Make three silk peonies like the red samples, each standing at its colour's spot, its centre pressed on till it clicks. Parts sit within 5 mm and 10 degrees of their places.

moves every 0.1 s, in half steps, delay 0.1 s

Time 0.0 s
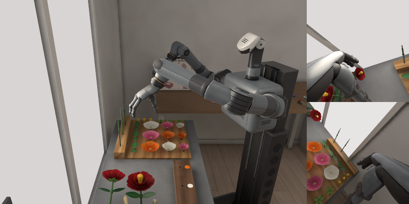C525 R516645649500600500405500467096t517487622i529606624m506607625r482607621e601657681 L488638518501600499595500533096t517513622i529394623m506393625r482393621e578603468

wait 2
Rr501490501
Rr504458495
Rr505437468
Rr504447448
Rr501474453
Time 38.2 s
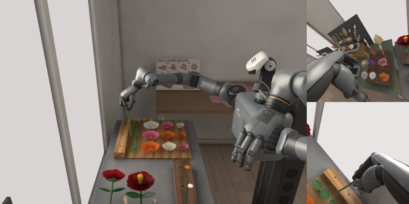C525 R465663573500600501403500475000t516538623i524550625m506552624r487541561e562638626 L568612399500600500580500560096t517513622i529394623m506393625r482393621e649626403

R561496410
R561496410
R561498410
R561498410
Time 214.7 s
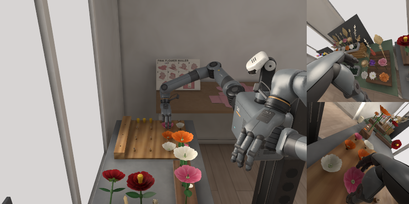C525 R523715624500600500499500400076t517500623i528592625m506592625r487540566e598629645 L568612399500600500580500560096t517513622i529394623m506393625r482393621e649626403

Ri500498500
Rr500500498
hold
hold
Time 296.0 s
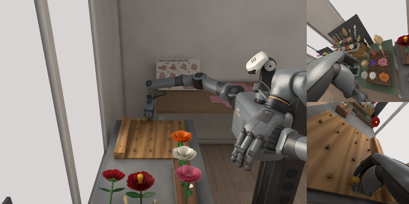C525 R495717647500600500469500405016t516529624i525561625m506561625r487540567e574644636 L568612399500600500580500560096t517513622i529394623m506393625r482393621e649626403

Rt501504499i500498499m500499499
Rt501508498i500497499m500498498r500500498
Rt501511497i500496499r500500497
R500498500t500509498
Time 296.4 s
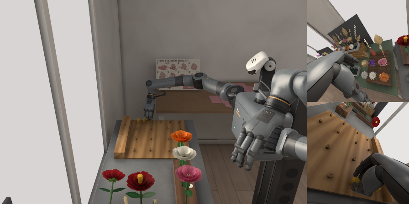C525 R495717647500600500469500405015t517530624i525561625m506560624r487540565e574644636 L568612399500600500580500560096t517513622i529394623m506393625r482393621e649626403

R500488500i500495499m500497499r500500497
R501476498m500496499r500500497e506480501
R502468486
R506466469500502500500t502508498r500500497
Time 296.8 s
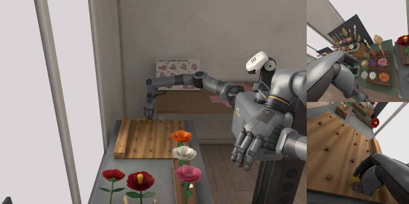C525 R495714646500600501469501405014t516530623i525561625m506561625r487540562e575642636 L568612399500600500580500560096t517513622i529394623m506393625r482393621e649626403

R510464443m500496498
R513460422500502500500t502509498r500500497
R514456407500504500500r500501498
R516454401499506502500i500494498r500501498
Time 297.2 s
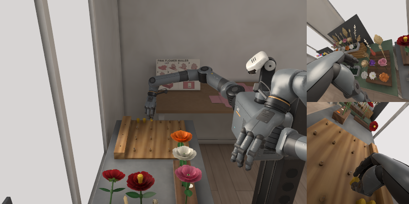C525 R497706633500600501468501405014t517530624i525560625m506560624r487540559e582635640 L568612399500600500580500560096t517513622i529394623m506393625r482393621e649626403

R516454397499508502500t501510497
R515454399498508499500t501511497m500496498r500501499
R517454400498508499500
R516454401498508499500r500501499
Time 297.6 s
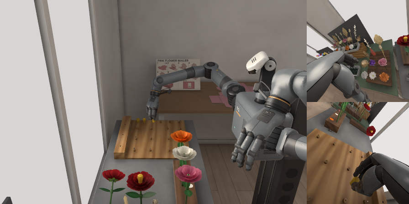C525 R501695609500600501462501408014t516530623i525560625m506560624r487542557e592628643 L568612399500600500580500560096t517513622i529394623m506393625r482393621e649626403

R516454401500508500500r500501499e508480497
R515454399500508500500e504480495
R515456400498508499500
R517456400498508499500
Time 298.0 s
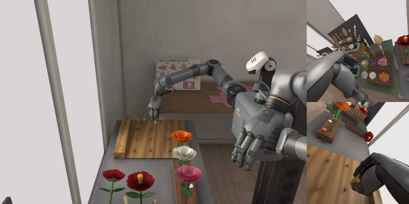C525 R505685587500600501456501410014t516530623i525560625m506560624r486543556e594624642 L568612399500600500580500560096t517513622i529394623m506393625r482393621e649626403

R516456401500508500500
R515454400500508500500
R515454400498508499500
R515454400497508501500
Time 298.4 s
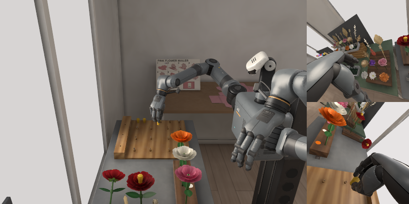C525 R508677568500600501451501413013t516530623i525560625m506560624r486543556e591623641 L568612399500600500580500560096t517513622i529394623m506393625r482393621e649626403

R516456401499508502500e464482478
R517454400500508500500
R517454400498508499500
R515454399498510499500
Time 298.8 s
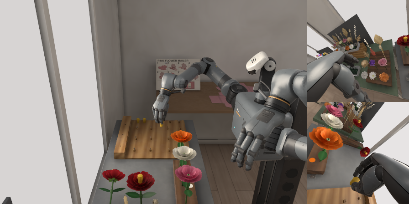C525 R512666544500600501445501416013t516530623i525560625m506560624r486543556e580619634 L568612399500600500580500560096t517513622i529394623m506393625r482393621e649626403

R516456401500510500500
R516458401500508500500e447474448
R516462397499508502500e448470442
R517468395499508502500e447472435
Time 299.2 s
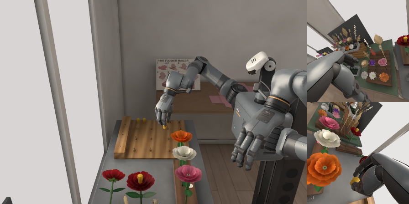C525 R515658526500600502441501420013t516530623i525560625m506560624r486543556e571615627 L568612399500600500580500560096t517513622i529394623m506393625r482393621e649626403

R517476395498508499500e450476429
R516482392498508499500e451478421
R516488392500508500500e455480414
R517494391499508502500e462480408
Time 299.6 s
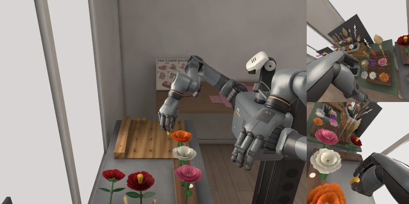C525 R518653503500600502436501423013t516530623i525560625m506560624r486543556e560610611 L568612399500600500580500560096t517513622i529394623m506393625r482393621e649626403

R519498391499508502500e470482406
R519500391499508502500e474486401
R516502392497508501500e481490400
R515504394497506501500e489492399
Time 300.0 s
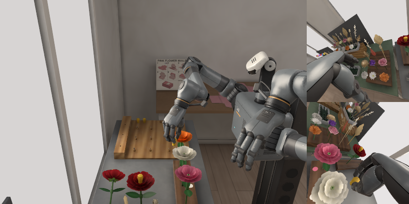C525 R522653479499600502431501427013t516530623i525560625m506560624r486543556e553606590 L568612399500600500580500560096t517513622i529394623m506393625r482393621e649626403

R516506401500504500500
R516506412500504500500
R512506428
R509506444t503510497i499493497m500497499
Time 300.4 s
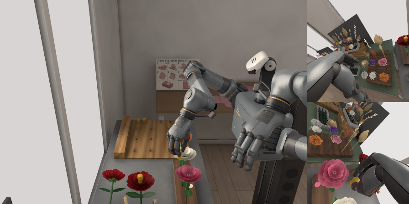C525 R526654457500600502429501430013t516530623i525560625m506560624r486543556e552605565 L568612399500600500580500560096t517513622i529394623m506393625r482393621e649626403

R504504464
R503502479
R502500492
hold
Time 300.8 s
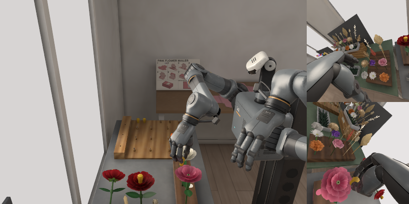C525 R527655451499600502429501430014t517530623i525560624m506560624r486543556e553606559 L568612399500600500580500560096t517513622i529394623m506393625r482393621e649626403

hold
R499500502
hold
R505502498
R513506495t501510498
R525512490e506494492
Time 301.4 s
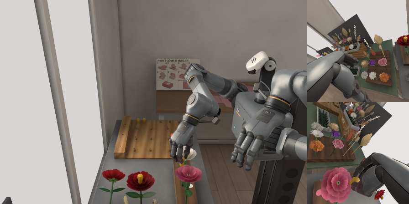C525 R527655451499600501429501430014t517530623i525560624m506560624r486543556e553606559 L568612399500600500580500560096t517513622i529394623m506393625r482393621e649626403

R534518485e509492486
R534518485
R523514489
R512512494
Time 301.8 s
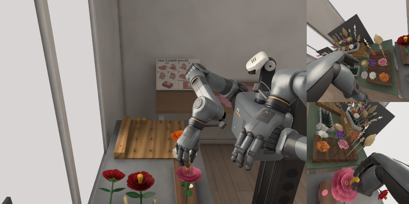C525 R533658448499600501429500430014t517530624i525560624m506560624r486543556e554605557 L568612399500600500580500560096t517513622i529394623m506393625r482393621e649626403

R501510498
R496508500
R496508500
R496506498
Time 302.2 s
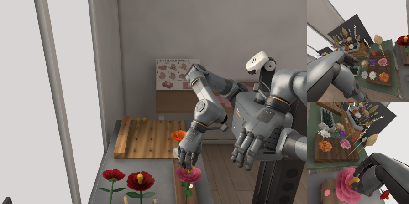C525 R534661447499600501429501430014t517530624i525560624m506560624r486543556e554606556 L568612399500600500580500560096t517513622i529394623m506393625r482393621e649626403

R498504499
R497504501
R497504501
R497504501
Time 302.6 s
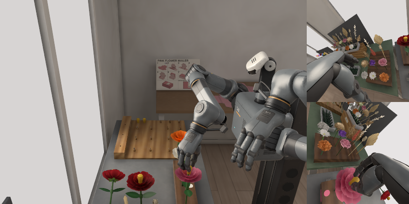C525 R533662447499600502429501430014t517530624i525560624m506560624r486543556e553607556 L568612399500600500580500560096t517513622i529394623m506393625r482393621e649626403

R498504499
R498504499
R497506496
R497508496
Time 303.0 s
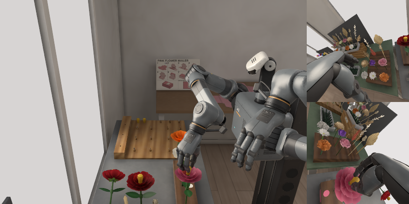C525 R533662447499600501429500430014t517530624i525560624m506560624r486543556e553607555 L568612399500600500580500560096t517513622i529394623m506393625r482393621e649626403

hold
hold
R499498502
R498488504
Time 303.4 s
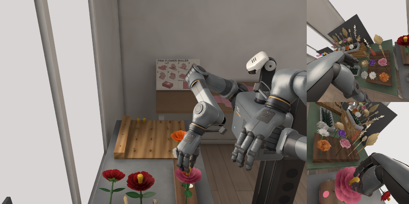C525 R532663447499600501429500430014t517530624i525560624m506560624r486543556e553608555 L568612399500600500580500560096t517513622i529394623m506393625r482393621e649626403

R494478508
R489470514
R482472523
R481476526
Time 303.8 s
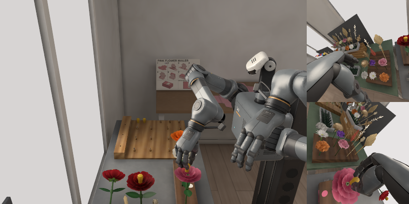C525 R531659448499600501429501430014t517530624i525560624m506560624r486543556e553607557 L568612399500600500580500560096t517513622i529394623m506393625r482393621e649626403

R486484520
R490490511
R496496505
hold
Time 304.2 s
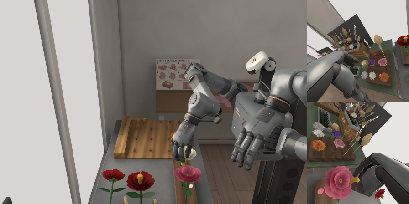C525 R528655452499600501429500430014t517530624i525560624m506560624r486543556e553606561 L568612399500600500580500560096t517513622i529394623m506393625r482393621e649626403

hold
hold
R510506494
R520514485
R529518481e506496483
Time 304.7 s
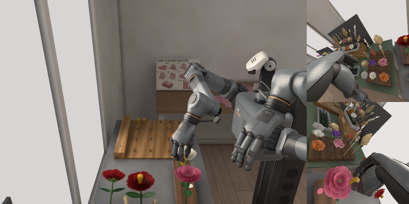C525 R528655452499600501429501430014t517530624i525560624m506560624r486543556e553606560 L568612399500600500580500560096t517513622i529394623m506393625r482393621e649626403

R530520479e507496481
R521516484
R509514491t501511497m500498500
R499512497
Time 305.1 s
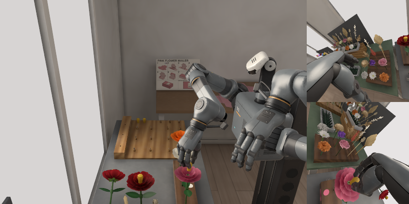C525 R534659448499600502429501430014t517530624i525560624m506560624r486543556e554606557 L568612399500600500580500560096t517513622i529394623m506393625r482393621e649626403

R494510499
R494506499
R497504501
R498504499
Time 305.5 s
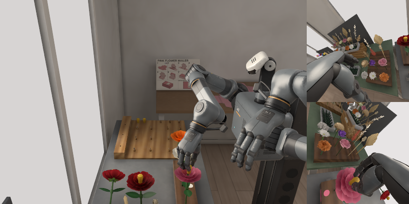C525 R533661447499600502429501430014t516530624i525560624m506561625r486543556e553607556 L568612399500600500580500560096t517513622i529394623m506393625r482393621e649626403

R497506501
R496506500
R496504500
R499504497i500494498m500496498
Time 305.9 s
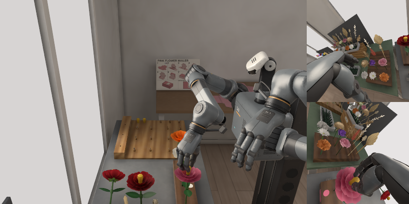C525 R532662447499600502429501430014t516530624i525560624m506561625r486543556e553607556 L568612399500600500580500560096t517513622i529394623m506393625r482393621e649626403

R499506497
hold
hold
hold
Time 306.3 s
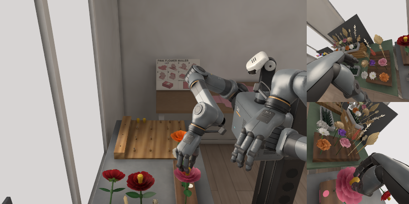C525 R532663447499600502429501430013t516530624i525560624m506560625r486543556e553608555 L568612399500600500580500560096t517513622i529394623m506393625r482393621e649626403

R497500496t504519494i499490497m500493497r500500501
R495500493t505530488i499485494m500488494
R495500493t505533486i499482493m500486493
R495500493
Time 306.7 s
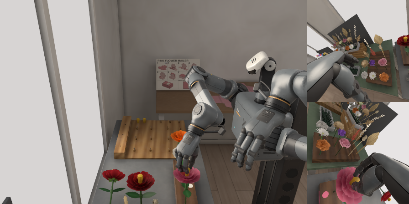C525 R531663446499600502429501430011t516532623i525560624m506560624r486543557e553608554 L568612399500600500580500560096t517513622i529394623m506393625r482393621e649626403

R495500493i498481492m500485493
R495500493r500500499
R497504496
R500508500
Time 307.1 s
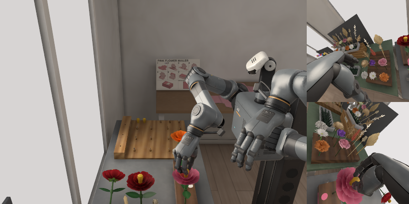C525 R530663444499600502429501430011t516532623i525559624m506559624r486543557e553609553 L568612399500600500580500560096t517513622i529394623m506393625r482393621e649626403

R500512500
R500516500
R500522500
R499526502
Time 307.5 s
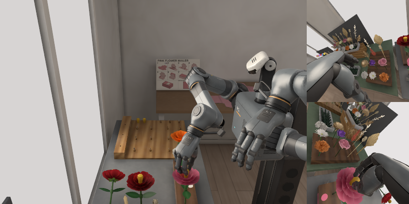C525 R530664444499600501429500430011t516532623i525559624m506559624r486543556e553609553 L568611399500600500580500560096t517513622i529394623m506393625r482393621e649626403

R499530502
R497530501t505532486i499483494m500484492
hold
hold
R499514502t505529488i499484494m500486493
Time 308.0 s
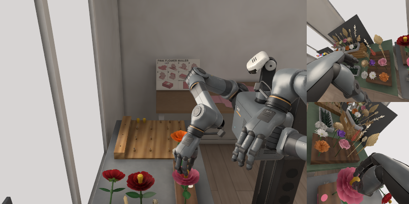C525 R530664444498600500429499430011t515532623i525560625m506560624r486543556e553610553 L569611400500600500580500560096t517513622i529394623m506393625r482393621e649626403

R499502502t503520493i499489496m500490495
R497500501t501507498i500496499m500497499e504492500
Rt500499500i500501500m500501500
Rt500499500m500501500
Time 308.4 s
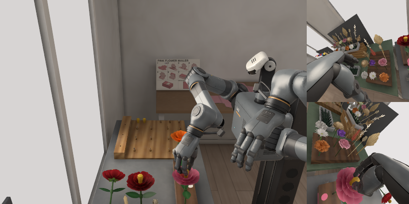C525 R530664444499600501429501430012t515531623i525560625m506560625r486543556e553609553 L568612399500600500580500560096t517513622i529394623m506393625r482393621e649626403

Rt500499500i500502500m500502500
R500502500t500498500i500502500m500502500
Rt500496500i500504500m500504500
Ri500505500m500504500
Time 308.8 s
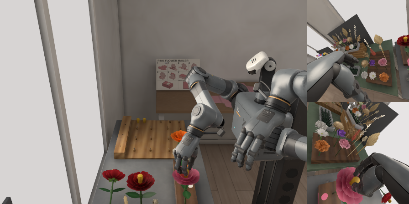C525 R530664444499600501429501430017t515529623i525562625m506563625r486543556e553609553 L568612399500600500580500560096t517513622i529394623m506393625r482393621e649626403

Rr500500501
Rt501500500i500502500r500499505
Rt501499500i500503500m500503500r500497506
R501496503r500498507
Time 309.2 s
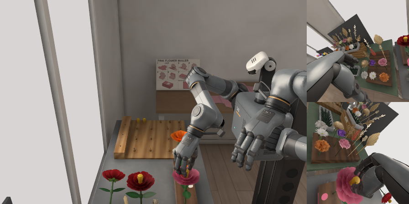C525 R530664444499600501429501430024t516526623i525567625m506566625r487541560e553609553 L568612399500600500580500560096t517513622i529394623m506393625r482393621e649626403

R503494504r500499505
R505494504r500500504
R507498508
R507500508r500500502
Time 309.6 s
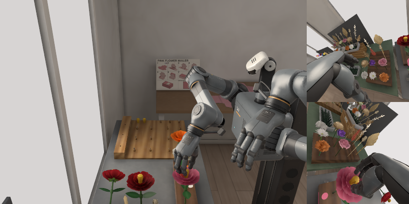C525 R531663445499600501429501430027t516525623i526569625m506569625r487540566e553608554 L568612399500600500580500560096t517513622i529394623m506393625r482393621e649626403

R507500508
R507500508
R508500506
R506500505
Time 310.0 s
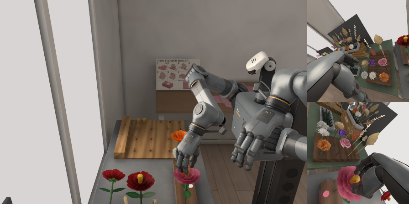C525 R533663447499600501429500430027t516525623i526569625m506569625r487540567e553608555 L568612399500600500580500560096t517513622i529394623m506393625r482393621e649626403

R506500505
hold
hold
hold
R496492498
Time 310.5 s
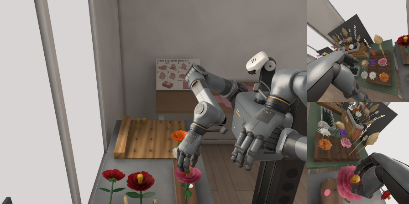C525 R534663448499600501429501430027t516525623i526569625m506569625r487540567e553607556 L568612399500600500580500560096t517513622i529394623m506393625r482393621e649626403

R494484495t501497501i500502500m500503500
R494470499499502502500t501495501i500504500m500504500
R494462508t500496500m500504500
R484472532500506500500
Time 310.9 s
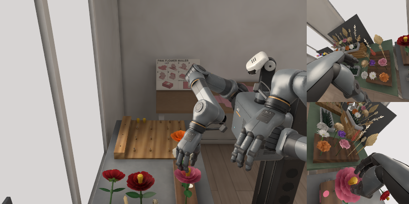C525 R532658447499600501428500431033t517522624i526572625m506572625r487540567e554606556 L568612399500600500580500560096t517513622i529394623m506393625r482393621e649626403

R475488557500508500500e494488548
R464502580500512500500e493490570
R457504595500518500500e495492580
R456506601501522498500e499496581
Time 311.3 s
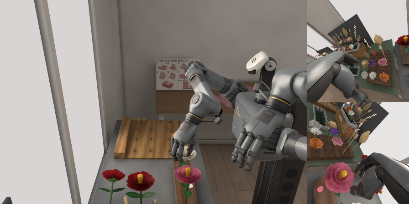C525 R526656460499600501423499436036t516521623i526573625m506573625r487540567e552604570 L568612399500600500580500560096t517513622i529394623m506393625r482393621e649626403

R456506601501526498500e503496577
R456508601500528500500e507498574
R456508601500528500500e510500571
R456512601503528499500e513502566
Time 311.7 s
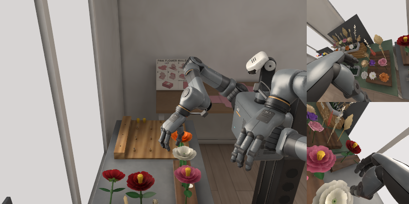C525 R517658482499600500412499452036t516521623i526573625m506573625r487540567e554604587 L568612399500600500580500560096t517513622i529394623m506393625r482393621e649626403

R456514601503530499500e514504562
R461516599500528500500e517506561
R465520601500528500500e520510561
R470524603502530501500e522512560
